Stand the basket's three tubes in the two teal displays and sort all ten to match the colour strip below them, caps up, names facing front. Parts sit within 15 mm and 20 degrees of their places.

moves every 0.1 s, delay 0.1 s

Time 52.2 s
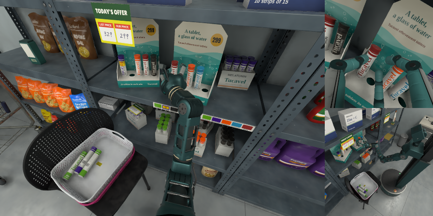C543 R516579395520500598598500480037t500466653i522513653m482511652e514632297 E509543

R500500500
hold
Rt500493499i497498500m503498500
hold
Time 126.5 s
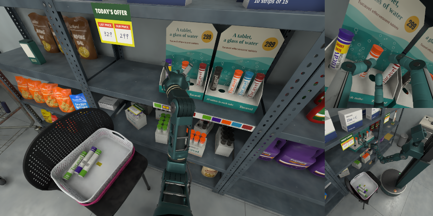C543 R525580394543501590590500457037t500484652i528516653m472516652e510633297 E509543

hold
Rt500495499i497498501m503498501
Rt500496499
Rt500496499i496498501m503498501
Rt500494500i495497500m503498501
Rt500493500i495497499m504498500
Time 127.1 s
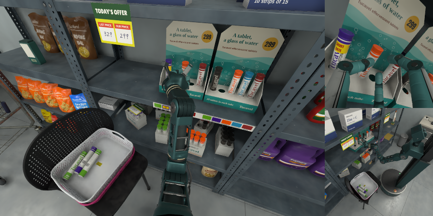C543 R525580394543501590590500457036t500479651i525514654m475515654e510633297 E509543

Rt500492501i495497499m505497500
Rt500492501m505497499
Rt500491501m505497499
Rt500492501m505497499
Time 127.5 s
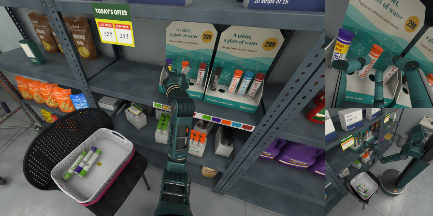C543 R525580394543501590590500457034t500471652i520511653m479512654e510633297 E509543

Rt500492500
hold
hold
hold
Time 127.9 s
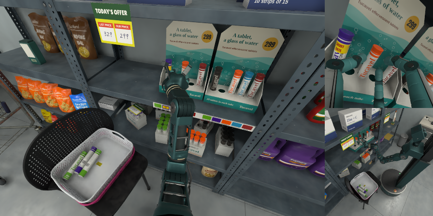C543 R525580394543501590590500457037t500460652i519511653m484509653e510633297 E509543

R505500507501498499500
R509499515502496499500
R509500517501496500500
R508500515
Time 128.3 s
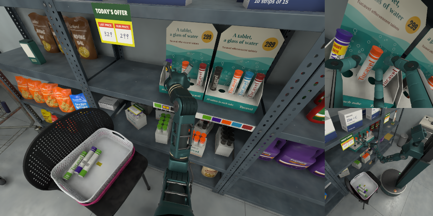C543 R527579397541499591591500459037t500460652i519511653m484509653e512632298 E509543

R506499513501499500500
R504500511
R503500507
hold
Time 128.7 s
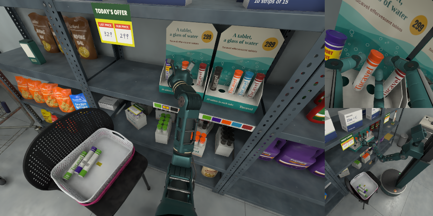C543 R530580404539499592592501461037t500460652i519511653m484509653e514629300 E509543

hold
hold
Rt500504502i496498500m503498500
Rt500505501
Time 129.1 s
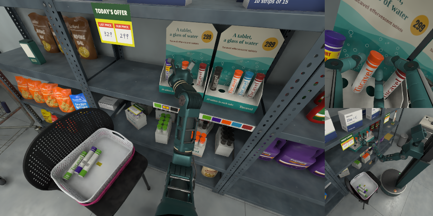C543 R530579404539499592592501461037t500460652i519511653m484509653e515629300 E509543

Rt500506501i496498500m503498500
Rt500506501i497498500m503498500
Rt500506501m504498500
Rt500506501i498499499
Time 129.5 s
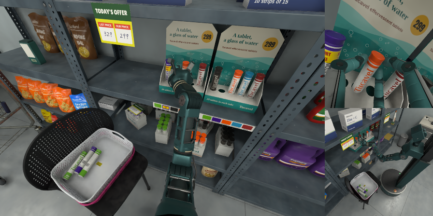C543 R530579404539499592592501461028t500465655i515509653m487507653e514629300 E509543

Rt500506501i496498499m505497499
Ri495497498m507496497
Rt500507500i494497498
R500500500t500509499i495497497
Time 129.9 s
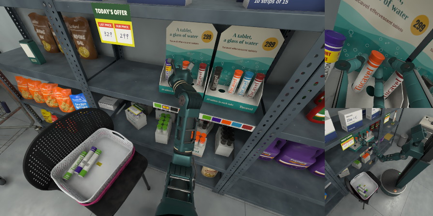C543 R530579404539499592592501461025t500466657i513508653m489507654e514629300 E509543

hold
hold
R498499497502500498500
R496498494506500496500
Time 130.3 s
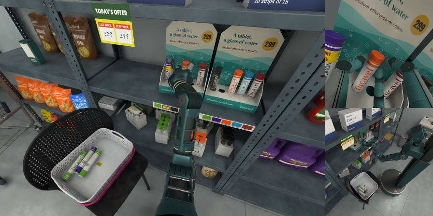C543 R530579403539497592592500461025t500466658i513507652m489507654e514629300 E509543

R495497491510500495500
R496495490511500496500
R497485490509500497500
R498475490506501498500
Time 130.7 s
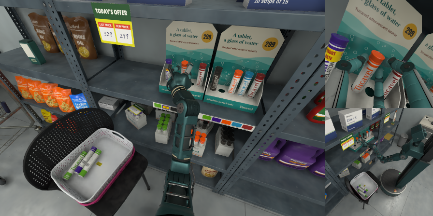C543 R528576399538482591592500461025t500466658i513507652m489507654e513634295 E509543

R502472490503502499500
R507475490502505501500
R516485490502509502500i502501501m501500499
R521496492502511502500i503502501m500500499
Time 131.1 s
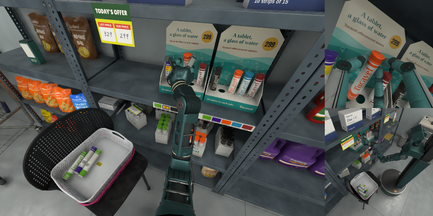C543 R530566396543479588590501456024t500466658i513507652m489506653e513631298 E509543

R517505496501508501500i503502502m499500499
R509510499500504501500
R503508500m502499498
Ri500500501m504498498
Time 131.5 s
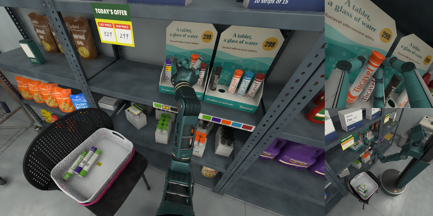C543 R537569394552479583585504448026t500467658i515509653m488507653e513633296 E509543

hold
hold
R500496500501500499500
R500493500502499498500
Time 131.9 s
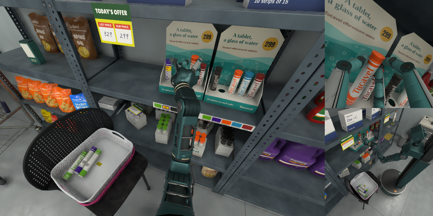C543 R536569394552479583585503448026t500467658i515508654m488507652e513633296 E509543

R500495500504498496500
R500500499506498495500
R501505500
R501507501502500499500
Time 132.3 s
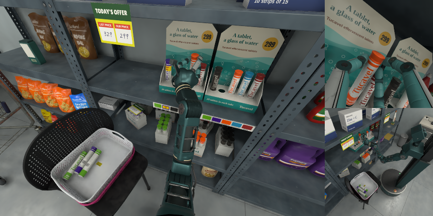C543 R536567394549471582586502450026t500467658i515508654m488507652e514634295 E509543

R501505501501500499500
R500502500
hold
hold
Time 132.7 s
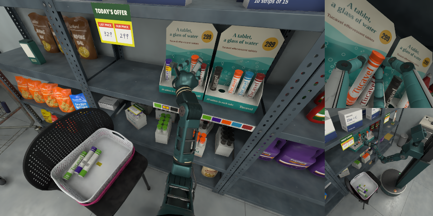C543 R537569394548470582586502450026t500467658i515508654m488507652e514635294 E509543

hold
hold
hold
R499499500
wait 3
R500500501502500499500
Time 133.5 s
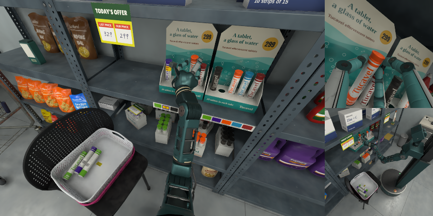C543 R536569394548470582586502450026t500467658i515508654m488507652e514635294 E509543

R500500501503500498500
R500502501
R501502501501500499500
R501503500
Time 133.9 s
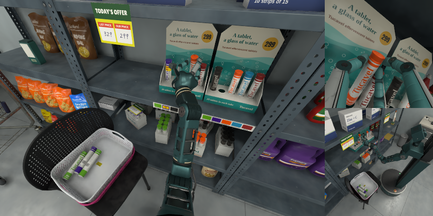C543 R536569395548467581586501450026t500467658i515508654m488507652e514635293 E509543

R500504500
R500503500
R500502500
R500502499
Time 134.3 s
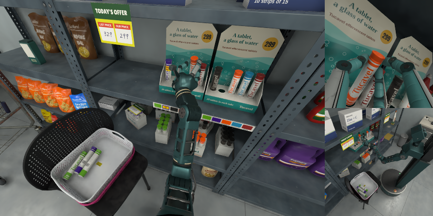C543 R536571395548466581586501450026t500467658i515508654m488507652e513636292 E509543

R499502499
R499504500
R500506501
R501505501
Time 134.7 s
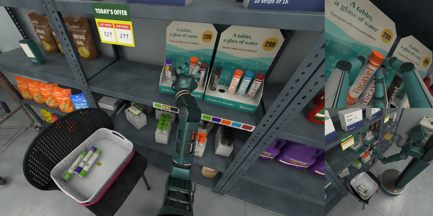C543 R536572394548466581586501450026t500467658i515508654m488507652e513637292 E509543

hold
hold
hold
R501506504497500501500
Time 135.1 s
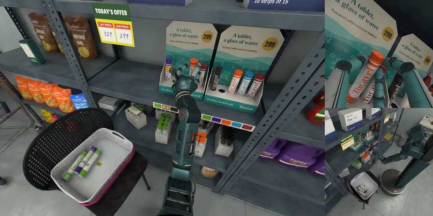C543 R537573395548466581586501450026t500467658i515508654m488507652e513637291 E509543

R502512508494500502500
R503513509493500503500
R502511507494500502500
R502506504496500501500
